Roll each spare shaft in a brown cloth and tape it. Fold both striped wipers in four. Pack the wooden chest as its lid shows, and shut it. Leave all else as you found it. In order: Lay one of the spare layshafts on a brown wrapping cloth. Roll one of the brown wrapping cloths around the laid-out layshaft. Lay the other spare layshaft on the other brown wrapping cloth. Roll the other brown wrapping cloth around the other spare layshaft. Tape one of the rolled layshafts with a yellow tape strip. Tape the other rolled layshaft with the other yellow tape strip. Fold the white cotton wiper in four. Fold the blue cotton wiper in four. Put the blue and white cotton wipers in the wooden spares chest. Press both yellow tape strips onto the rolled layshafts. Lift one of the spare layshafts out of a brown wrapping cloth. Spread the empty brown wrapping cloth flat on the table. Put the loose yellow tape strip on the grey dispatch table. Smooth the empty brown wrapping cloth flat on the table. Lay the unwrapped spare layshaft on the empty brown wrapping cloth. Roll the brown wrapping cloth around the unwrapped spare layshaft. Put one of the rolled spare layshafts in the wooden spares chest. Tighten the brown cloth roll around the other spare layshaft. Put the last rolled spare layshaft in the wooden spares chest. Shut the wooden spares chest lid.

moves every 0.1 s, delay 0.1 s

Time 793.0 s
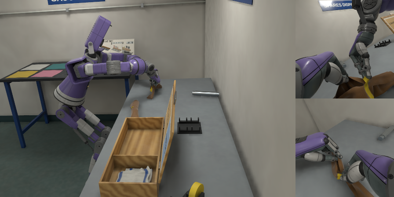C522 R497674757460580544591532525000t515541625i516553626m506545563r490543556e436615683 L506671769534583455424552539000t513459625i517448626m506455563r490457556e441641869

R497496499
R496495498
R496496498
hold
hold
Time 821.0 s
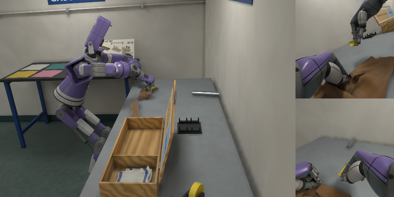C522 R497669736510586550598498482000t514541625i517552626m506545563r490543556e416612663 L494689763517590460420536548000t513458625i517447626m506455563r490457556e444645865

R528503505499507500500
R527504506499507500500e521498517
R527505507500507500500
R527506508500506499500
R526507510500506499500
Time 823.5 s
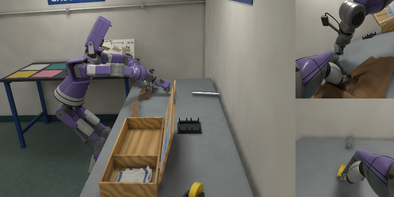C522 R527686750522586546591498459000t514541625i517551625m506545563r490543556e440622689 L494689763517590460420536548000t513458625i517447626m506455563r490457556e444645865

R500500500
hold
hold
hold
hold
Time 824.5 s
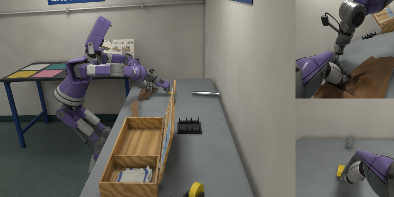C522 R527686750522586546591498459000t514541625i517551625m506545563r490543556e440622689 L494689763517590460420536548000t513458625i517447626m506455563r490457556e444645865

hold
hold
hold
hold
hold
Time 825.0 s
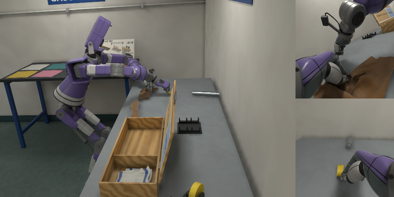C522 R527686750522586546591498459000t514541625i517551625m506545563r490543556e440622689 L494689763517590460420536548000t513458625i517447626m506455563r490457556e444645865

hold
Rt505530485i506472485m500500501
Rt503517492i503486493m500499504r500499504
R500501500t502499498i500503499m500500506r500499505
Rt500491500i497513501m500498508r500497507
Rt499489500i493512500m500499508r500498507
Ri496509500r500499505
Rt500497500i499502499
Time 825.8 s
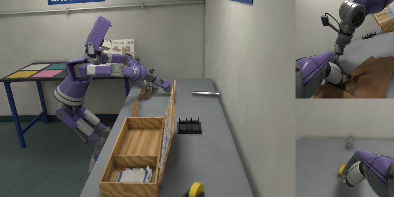C522 R527686750522586546591498459002t515535624i516560626m506543572r490540563e440622689 L494689763517590460420536548000t513458625i517447626m506455563r490457556e444645865

hold
R501501500i500499500
Rt500501500
hold
R500501500
hold
R500502500
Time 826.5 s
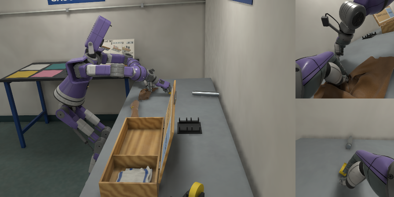C522 R527687750522586546591498459005t515532624i515561625m506543574r490540566e441623689 L494689763517590460420536548000t513458625i517447626m506455563r490457556e444645865

hold
hold
R501500500
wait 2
R500499498
R500498496
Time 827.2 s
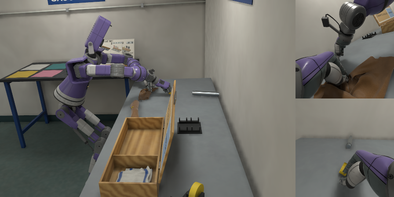C522 R527687750522586546591498459005t515532624i515561625m506543574r490540566e441623690 L494689763517590460420536548000t513458625i517447626m506455563r490457556e444645865

R499496493
R499495492
R498493491
R498491491
R498489491
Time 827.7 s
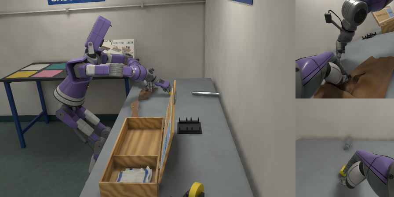C522 R526684746522586546591498459005t515532624i515561625m506543574r490540566e439621686 L494689763517590460420536548000t513458625i517447626m506455563r490457556e444645865

R497488491
R496488493
R496488494
R496489496
R497490497
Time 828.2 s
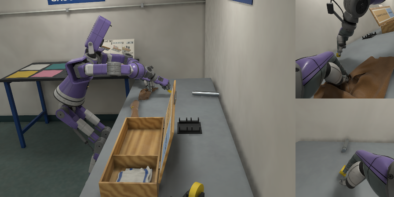C522 R524678742522586546591498459005t515532624i515561625m506543574r490540566e436618683 L494689763517590460420536548000t513458625i517447626m506455563r490457556e444645865

R498492498
R498494499
hold
hold
hold
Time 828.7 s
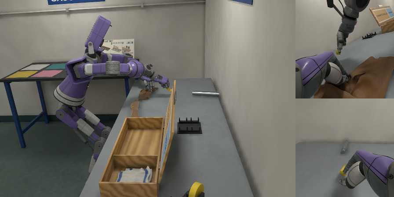C522 R523675741522586546591498459005t515532624i515561625m506543574r490540566e435616681 L494689763517590460420536548000t513458625i517447626m506455563r490457556e444645865

hold
hold
R501501500
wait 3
R498500497499498500500t500504500i500496500
R496498493499497501500
R493496488499495501500t500504500i500496500
R491495485499493501500t500504500i500496500
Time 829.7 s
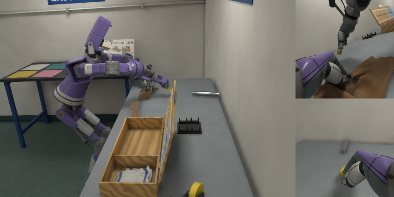C522 R522674740520587545592498462000t515535624i516558625m506543574r490540566e434615680 L494689763517590460420536548000t513458625i517447626m506455563r490457556e444645865

R488494481498491502500t500504500i500496500e486491486
R486492480498490502500t500504500i501496500e484490485
R485491479498489502500t500504500i501495500e482491484 L501501501
R484493480498489502500t500504500i501496500 L501498501
R483492480498490502500t500505500i501495499 L502493501
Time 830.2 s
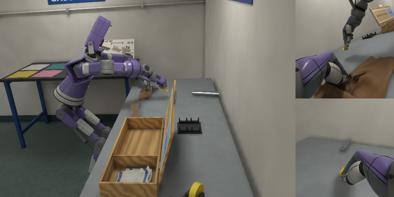C522 R516671730510589545598500478000t515540625i517554626m506543574r490540566e427611672 L494689763517590460420536548000t513458625i517447626m506455563r490457556e444644865

R482492482497490501500t500506500i501494498 L502489501
R482491482497490500500t500506499 L504486502501499500500
R481492482497490500500t500507497i500492497 L507485504502498501500
R481491482497490501500t502518492i503480492m500500498r500500498 L508485506502497501500
R481491484497490501500t504529485i506470485m500500497r500500497 L508485507502497501500
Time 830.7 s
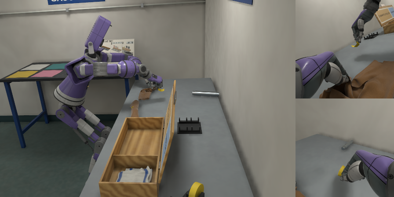C522 R505666719501591541600500497000t515541625i516553626m506543574r490540565e415612662 L497682765517591462418534546000t513458625i517447626m506455563r490457556e444639865

R482492486498491501500t504533483i507467482m500500497 L506484506502497501500
R485493488498492500500m500500497r500500497 L505484504503497502500e503484499
R488495491498494500500m500500497r500500497 L503483502504497502500e504482497
R491496494499496500500m500500497 L503482502504497502500e504483496
R495498497500498501500m500500497r500500497 L502483502504496502500e504485495
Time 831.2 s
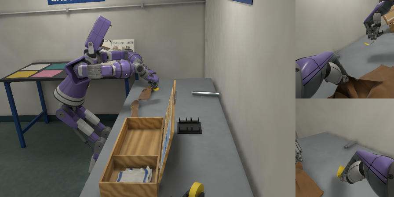C522 R498663713497593538600500509000t515541625i517551625m506543569r490540561e409613658 L499674767516593467415530544000t513458625i517447626m506455563r490457556e445633865

Rm500500497 L502483502503496502500e503487496
Rm500500497r500501497 L502482502503497502500e503486495
Rm500500497 L502482502503497502500e502486497
Rr500501498 L501482501504497502500e503487495
Rm500501498r500501499 L501482501504496502500e503486494
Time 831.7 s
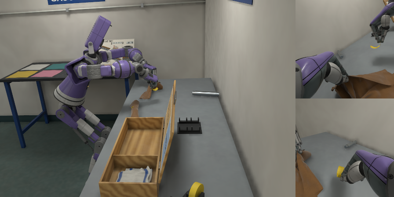C522 R498663712496592538599500510000t515541625i517551625m506543565r490541557e409613658 L500665768514595473412525540000t513458625i517447626m506455563r490457556e447626863

Rr500501499 L501483501503496502500e502485495
Rm500501499r500501499 L501482501503496502500
Rm500501499 L500482501503496502500
L500482501503497502500
L501482501504497502500i507535481
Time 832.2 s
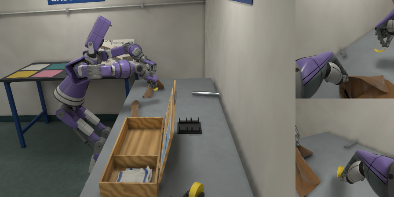C522 R498663712496592538599500510000t515541625i517551625m506545563r490543556e409613658 L500656769513597479408519535000t513458625i517447626m506455563r490457556e448619860

L501483500504496502500
L501484500503496501500
L500486500502497501500
L500489500502498501500
L500492500
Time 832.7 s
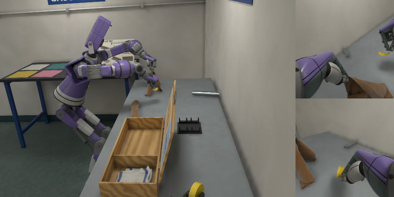C522 R498663712496592538599500510000t515541625i517551625m506545563r490543556e409613658 L500648769510598485406514530000t513458625i517448626m506455563r490457556e449613856

L500496500
hold
hold
hold
hold
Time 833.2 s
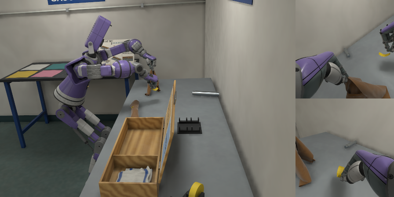C522 R498663712496592538599500510000t515541625i517551625m506545563r490543556e409613658 L500647769510598486406514530000t510458624i517451625m506455563r490457556e449612856

hold
hold
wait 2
R499501502 L500501502
R498501505 L500502504
R496501509 L500503507499500500500
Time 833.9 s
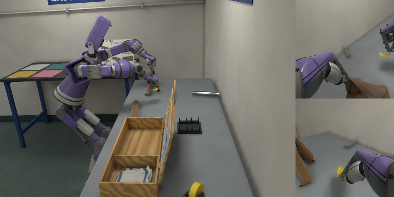C522 R497663713496592538599501510000t515541625i517551625m506545563r490543556e409613658 L500647770510598486406514530000t510458624i517451625m506455563r490457556e449612856

R494500512 L500504510499501500500
R493501514 L500505512499501500500
R492502516 L500506512498501500500
R492502517 L500507512498501500500
R492502517e503495503 L500508513498502500500
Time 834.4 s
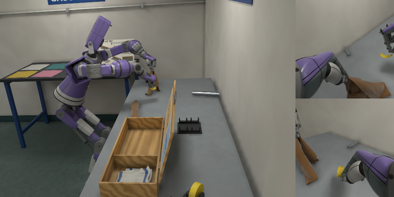C522 R494664719496592538599500510000t515541625i517551625m506545563r490543556e408612658 L500650775510598483406515531000t510458624i517451625m506455563r490457556e447615861

R493502517e503493503 L499508513e491504513
R493502517 L499509512498502500500e492504513
R493501517 L499509511
R493502517 L499510511498502500500
R493502518 L500509511498502499500
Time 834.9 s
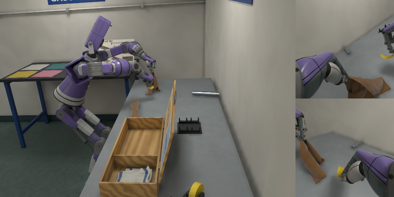C522 R490665728496592538599500510000t515541625i517551625m506545563r490543556e410610659 L499654781510598480407516533000t510458624i517451625m506455563r490457556e443618868

R493502518 L499510511498501499500
R494502518 L499511510498501499500
R494502517 L499512510498502500500
R494503518501500500500 L499512509498502500500
R494503518501501500500 L499512509498502499500
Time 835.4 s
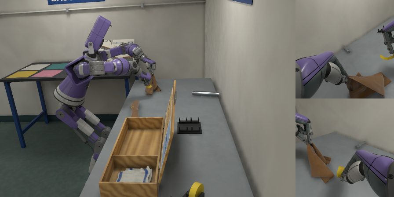C522 R486666738496592538599500510000t515541625i517551625m506545563r490543556e413609662 L498660787511597476409519536000t510458624i517451625m506455563r490457556e437623875

R494502517 L499512509498502499500
R495502517e508494507 L498512509
R495502518501501500500 L498512508498501500500
R495502518 L499512508498502500500
R495503518 L499513508498502500500
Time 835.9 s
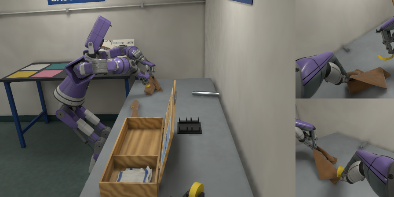C522 R483667746496592539600500508000t515541625i517551625m506545563r490543556e416607664 L498666791511596473410521537000t510458624i517451625m506455563r490457556e434626879

R496503518501500500500 L499513507498502500500
R495503518501501500500 L499513507498502500500
R495503518 L498513507498502500500
R496502516 L498512506
R497502514501500500500 L499510504498501500500
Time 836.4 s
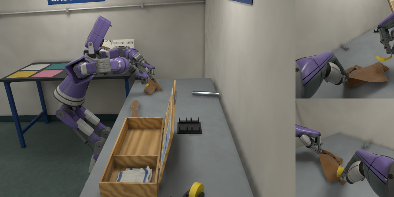C522 R480668756497592540600500507000t515541625i517551625m506545563r490543556e422608669 L496673794510595470411523540000t510458624i517451625m506455563r490457556e429630883

R498502510 L500507503
R498501508 L500506503499501500500
hold
hold
hold
